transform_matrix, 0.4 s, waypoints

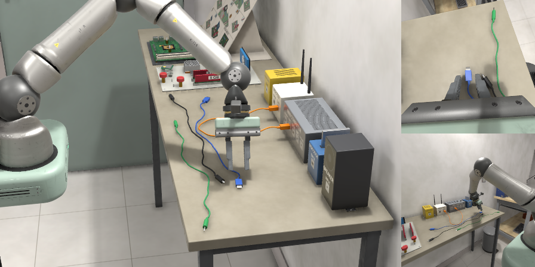R 572 -130 47, -6 -48 -87, -99 12 0, 30. Base. Camera 269 -1555 893, 13 88 -46, 99 -15 -2
matrix: -0.110 -0.992 -0.059 0.572 -0.868 0.125 -0.481 -0.130 0.484 -0.001 -0.875 0.047; gripper: 0.030
base: 0.000 0.000 0.000

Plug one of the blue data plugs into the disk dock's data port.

matrix: -0.116 -0.991 -0.066 0.571 -0.863 0.134 -0.487 -0.139 0.492 0.001 -0.871 0.017
